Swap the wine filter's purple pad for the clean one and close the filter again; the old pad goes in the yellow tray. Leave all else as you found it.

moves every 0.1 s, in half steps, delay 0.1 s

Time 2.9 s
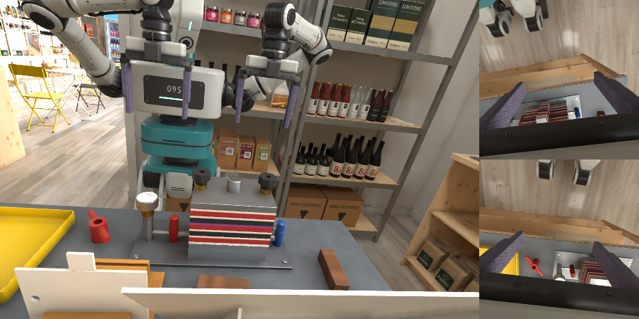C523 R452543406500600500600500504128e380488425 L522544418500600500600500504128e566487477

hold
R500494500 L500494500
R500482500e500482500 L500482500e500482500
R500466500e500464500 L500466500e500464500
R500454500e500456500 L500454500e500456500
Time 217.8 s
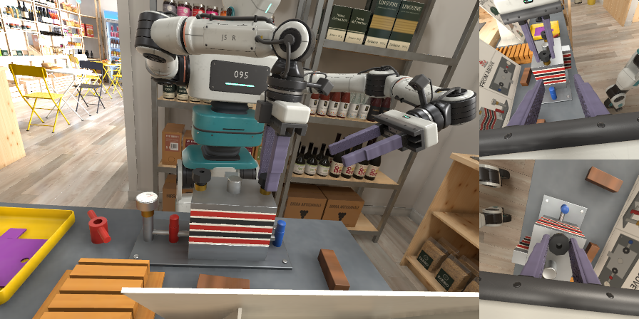C523 R522561361500600501504501400037e455497396 L560545374414550493492500600055e617507454

hold
R500500500500506500500
hold
R498500500500502500519
hold
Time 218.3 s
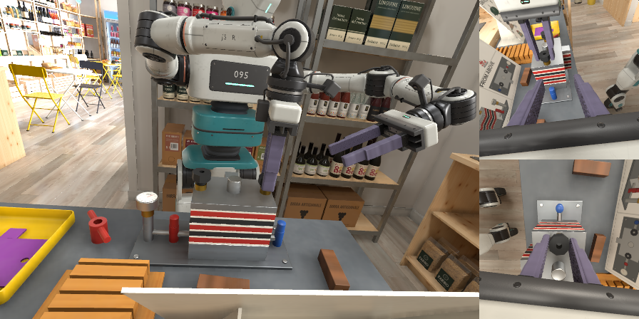C523 R522561361500600500494500400037e455497396 L560545374414550493492500600055e617507454

hold
hold
hold
R502500500
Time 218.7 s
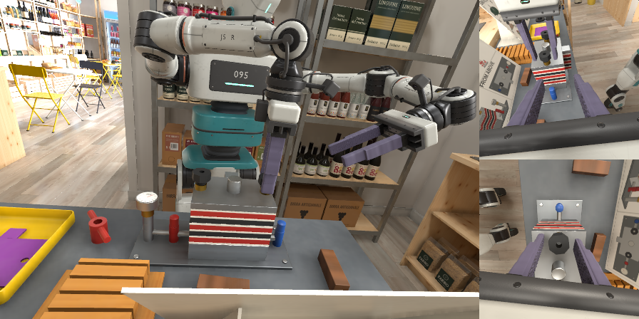C523 R521561361500600500494500400056e455497396 L560545374414550493492500600055e617507454

R502498500
R500482500
R500462500e504476509
R496444501
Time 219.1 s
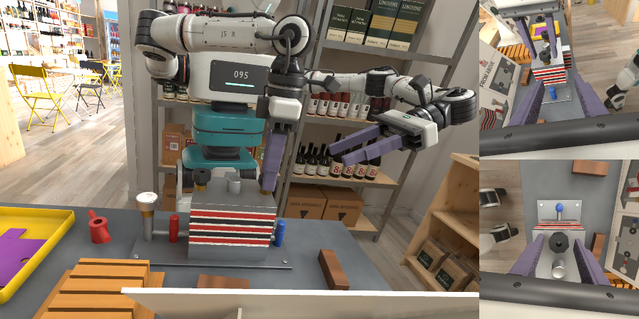C523 R522558361500600501493501400056e455497396 L560545374414550493492500600055e617507454

R488436500
R466440495
R442452492
R420470490
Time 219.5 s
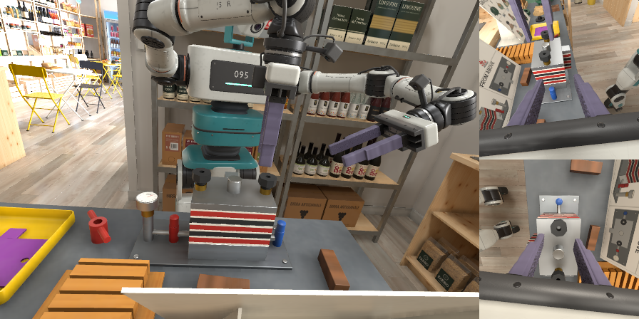C523 R516545360500600500493500400056e454490398 L560545374414550493492500600055e617507454

R406484489e415488499
R400492487e412492502
R402494488e417498505
R404494488
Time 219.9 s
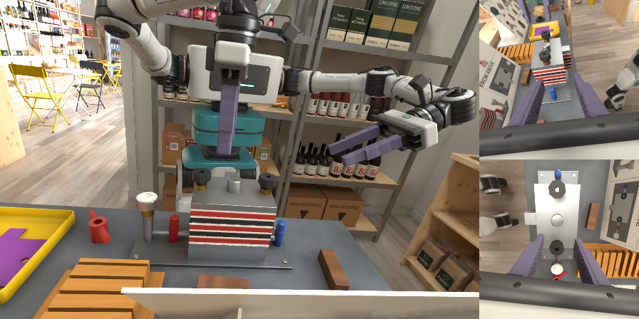C523 R495541358501600500494500400056e436488398 L560545374414550493492500600055e617507454

R410494489
R420494490
R432494492
R448496493
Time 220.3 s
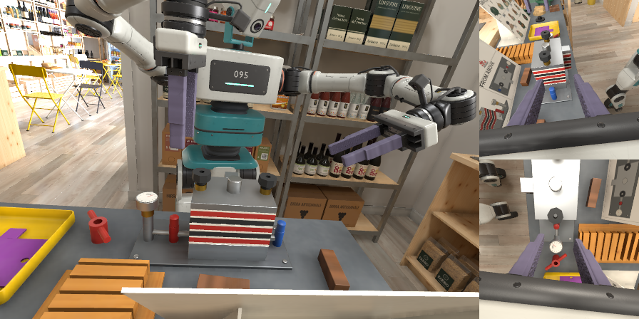C523 R475540355501600500494500400056e417489401 L560545374414550493492500600055e617507454

R460498496
R478498497
hold
hold
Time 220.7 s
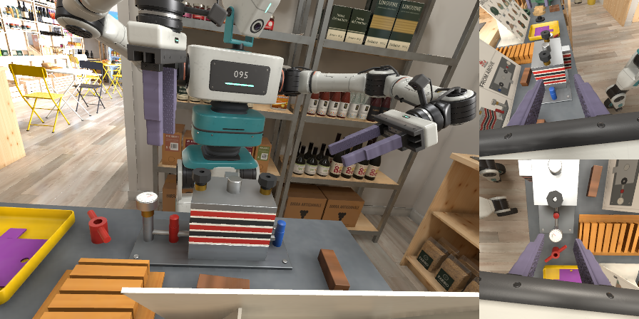C523 R469539354500600500494500400056e413490401 L560545374414550493492500600055e617507454

hold
hold
hold
hold
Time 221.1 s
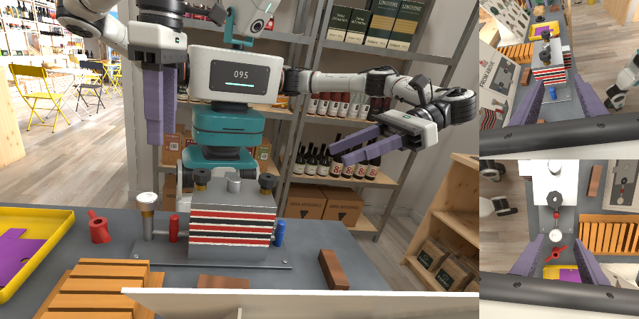C523 R469539354500600500493500400056e414490401 L560545374414550493492500600055e617507454

hold
hold
hold
hold
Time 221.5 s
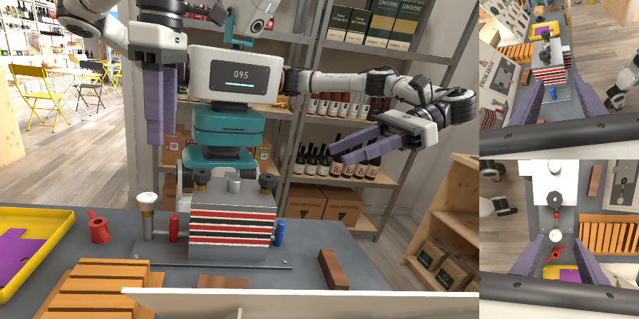C523 R469539354500600500493500400056e414490401 L560545374414550493492500600055e617507454

done
